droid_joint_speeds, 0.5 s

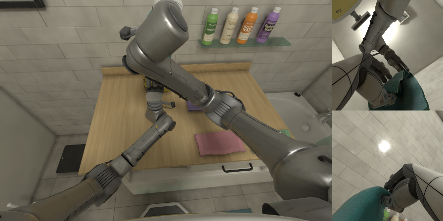R joints 56 10 -39 120 -32 -103 46, 639 -18 1422, 78 -13 -61, 60 -10 79, 5, tips 17 43 133, 25 65 135, 7 62 135, -11 58 131. L joints 25 -1 -40 75 21 80 -48, 609 14 1253, 71 1 70, 70 0 -71, 36, tips 14 -24 134, 25 -77 136, 6 -76 136, -11 -78 131. Torso joints 896. Base. Head -5 52. Camera 132 26 1590, 61 -7 -79, -8 -100 2

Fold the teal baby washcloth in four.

[0.00, 0.00, 0.00, 0.00, 0.00, 0.00, 0.00, 1.00, 0.000, 0.000, 0.000, 0.000, 0.000, 0.000, 0.000, 0.000, 0.000, 0.000, 0.000, 0.000, 0.00, 0.00, 0.00, 0.01, 0.00, -0.01, 0.00, 0.79, 0.002, -0.013, 0.000, 0.000, 0.014, 0.000, 0.000, 0.016, -0.001, 0.000, 0.015, 0.000, 0.000, 0.000, 0.000, 0.000, 0.00, 0.00]
